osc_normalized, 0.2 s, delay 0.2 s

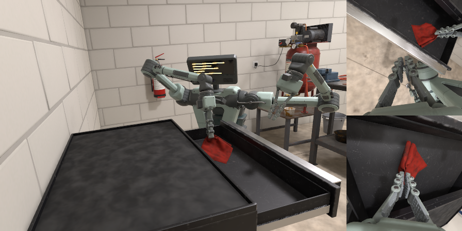R 492 118 927, 32 20 -93, 73 57 38, 3. L 410 357 1008, 36 -35 -86, -6 -93 36, 6. Camera 1367 451 1291, -83 -49 -28, -49 87 -7

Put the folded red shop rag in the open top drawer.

[-0.079, -0.043, -0.095, 0.000, 0.000, 0.000, 1.00, 0.000, 0.000, 0.000, 0.000, 0.000, 0.000, 0.86]
